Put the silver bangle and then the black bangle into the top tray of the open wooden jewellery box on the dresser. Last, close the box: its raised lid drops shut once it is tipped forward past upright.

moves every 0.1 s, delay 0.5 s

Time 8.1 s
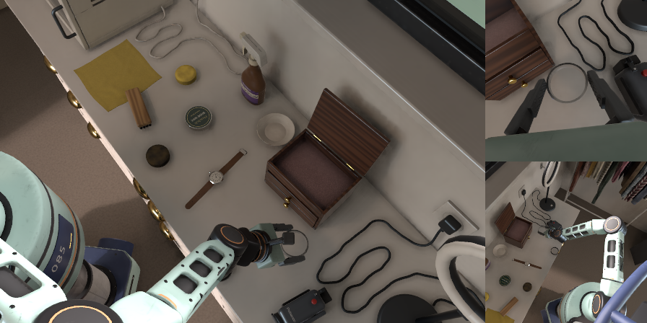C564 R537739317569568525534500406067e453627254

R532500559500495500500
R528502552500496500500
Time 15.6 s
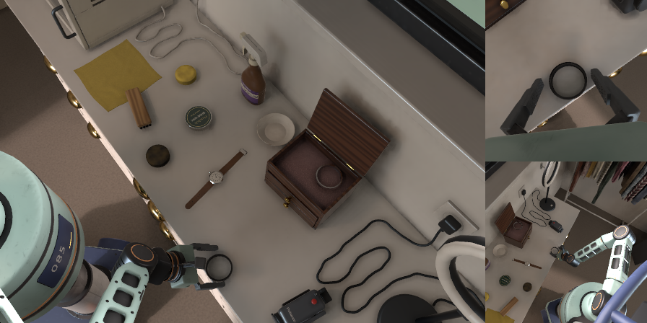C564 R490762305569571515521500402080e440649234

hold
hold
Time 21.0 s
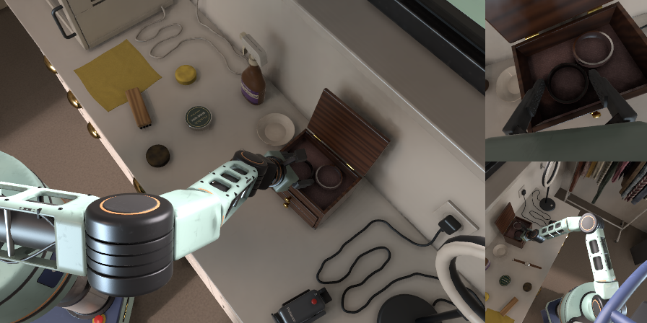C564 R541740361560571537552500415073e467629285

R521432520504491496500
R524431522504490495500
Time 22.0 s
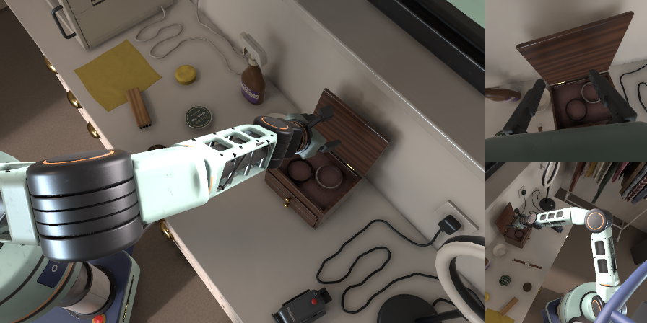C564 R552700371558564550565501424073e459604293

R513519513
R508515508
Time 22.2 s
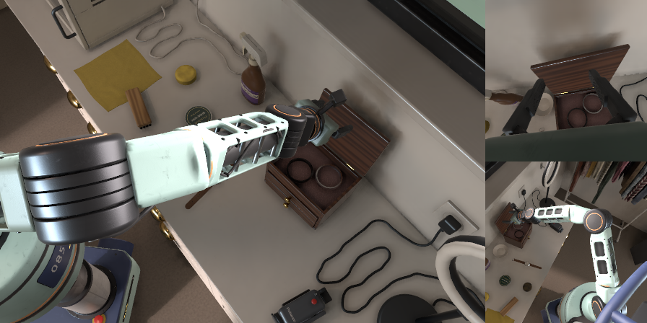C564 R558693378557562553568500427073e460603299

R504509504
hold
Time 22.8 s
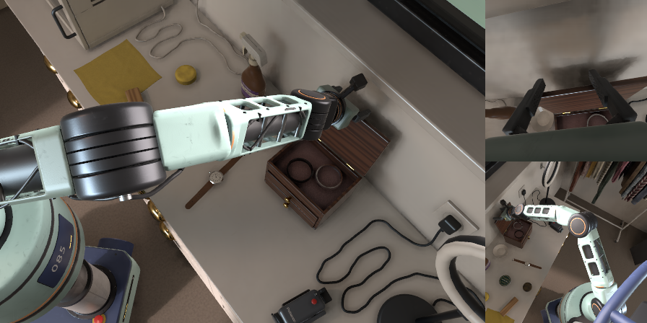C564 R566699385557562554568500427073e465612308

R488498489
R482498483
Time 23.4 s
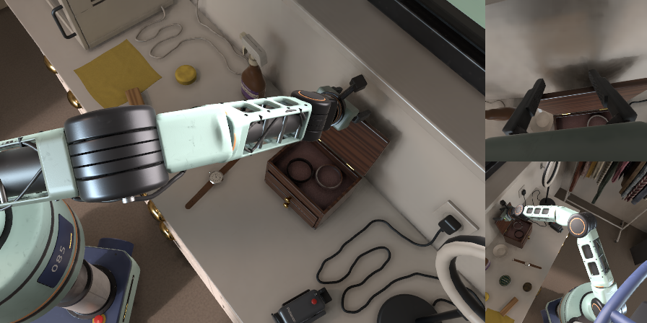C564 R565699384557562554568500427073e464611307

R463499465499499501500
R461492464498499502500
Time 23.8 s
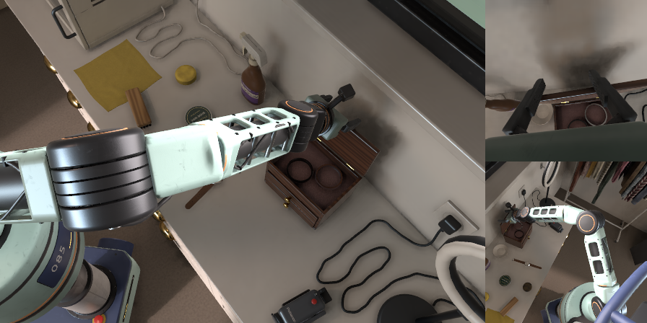C564 R557699377557562554568500427073e462608295

R470478474
R479484481498500503500
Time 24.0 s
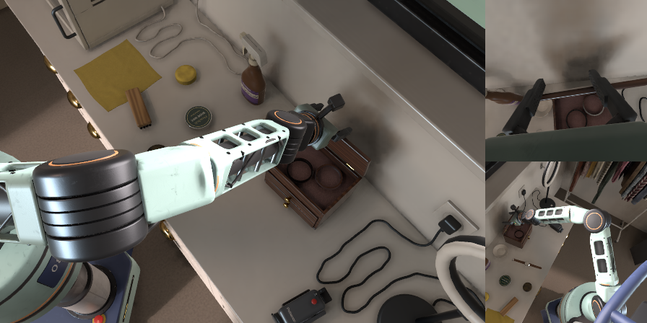C564 R552700371557562554568500427073e460608287

R489491489
R495495494
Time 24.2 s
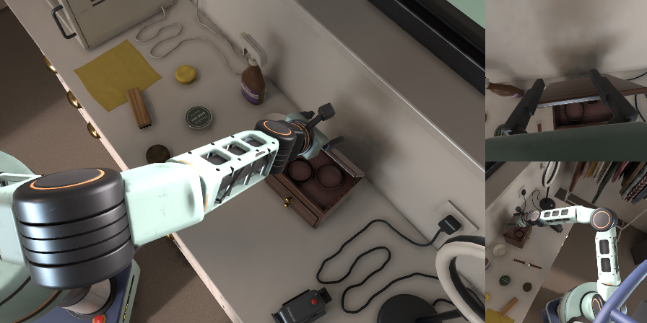C564 R546698366556563553569500427080e456603282

hold
hold
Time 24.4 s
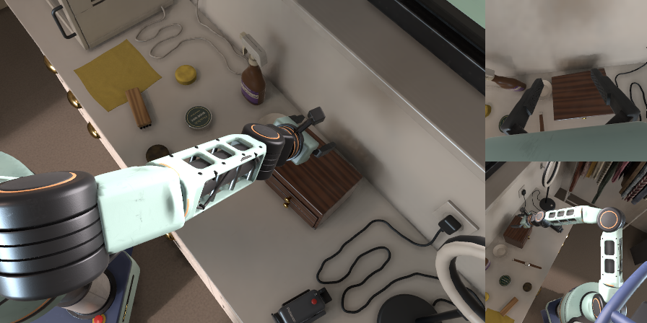C564 R540694361555565552569500427080e452597280

hold
hold
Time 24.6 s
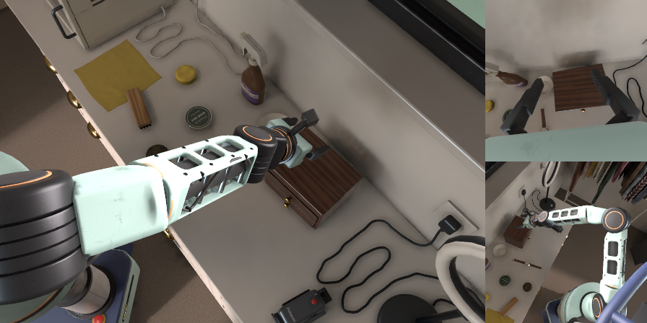C564 R538692359554566551569500427080e449594279

hold
hold
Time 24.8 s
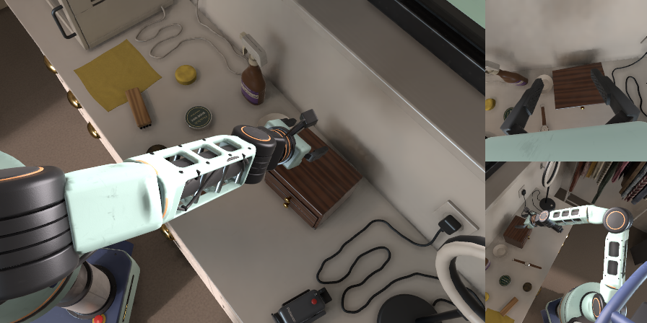C564 R538692358554567551569500427080e449593279

hold
hold
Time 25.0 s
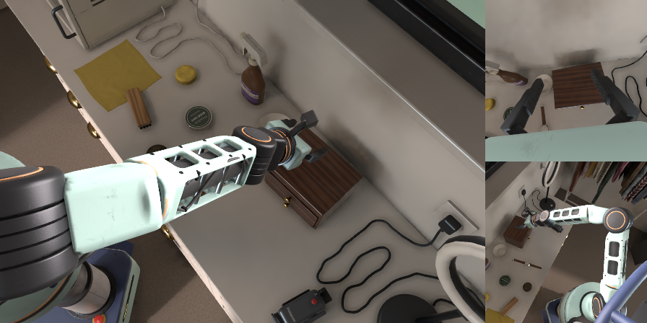C564 R538692358554567551569500427080e449593279

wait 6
R498499502
hold
hold
hold
hold
hold
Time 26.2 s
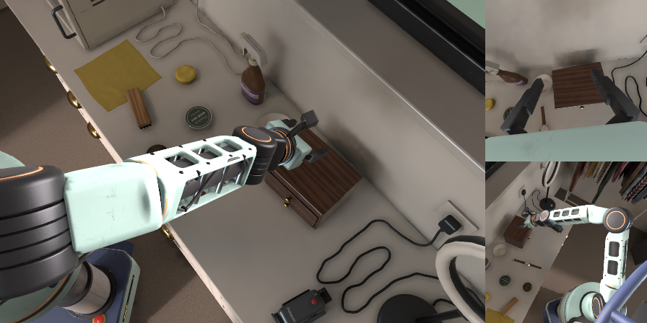C564 R538692358554567551569500427080e449593279

hold
hold
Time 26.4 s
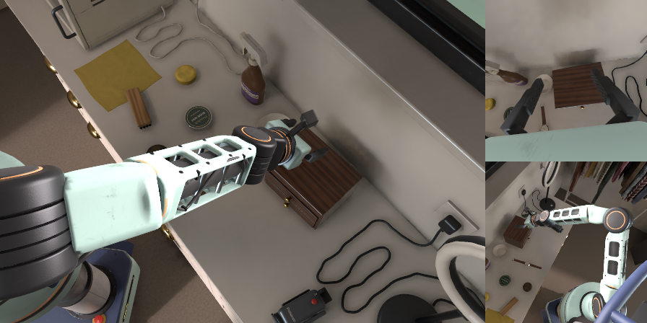C564 R537692358554567551569500427080e448593279

hold
hold
R500500500
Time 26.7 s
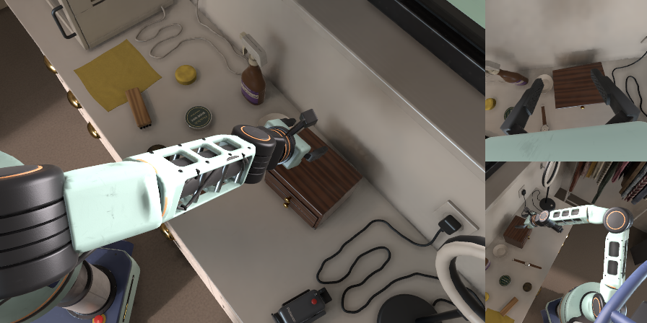C564 R537692359554567551569500427080e448593279

done
